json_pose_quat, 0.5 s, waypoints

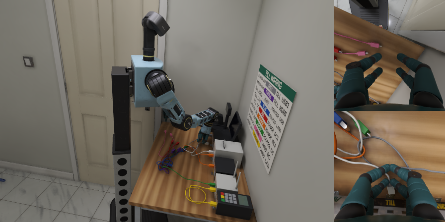R 434 -5 28, -19 6 -98, 30 95 -1, 0, tips 19 -4 130, 19 6 132, -19 9 131, -19 -7 131. L 244 235 98, 0 0 -100, 0 100 0, 31, tips 18 23 131, 19 -24 131, -19 -23 131, -19 23 131. Base. Camera -114 -1136 798, 22 88 -41, 97 -22 6
{"right": {"position": [0.434, -0.005, 0.028], "rotation": [0.100, -0.153, -0.983, -0.013], "gripper": 0.000, "thumb": [0.019, -0.004, 0.130], "index": [0.019, 0.006, 0.132], "middle": [-0.019, 0.009, 0.131], "ring": [-0.019, -0.007, 0.131]}, "left": {"position": [0.244, 0.235, 0.098], "rotation": [0.002, -0.001, 1.000, 0.000], "gripper": 0.031, "thumb": [0.018, 0.023, 0.131], "index": [0.019, -0.024, 0.131], "middle": [-0.019, -0.023, 0.131], "ring": [-0.019, 0.023, 0.131]}, "base": [0.000, 0.000, 0.000]}

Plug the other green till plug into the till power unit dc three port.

{"right": {"position": [0.433, -0.005, 0.019], "rotation": [0.129, -0.144, -0.981, -0.018], "thumb": [0.019, 0.008, 0.125], "index": [0.019, -0.015, 0.120], "middle": [-0.019, -0.010, 0.121], "ring": [-0.019, 0.012, 0.120]}, "left": {"gripper": 0.030, "middle": [-0.019, -0.023, 0.132], "ring": [-0.019, 0.024, 0.131]}}
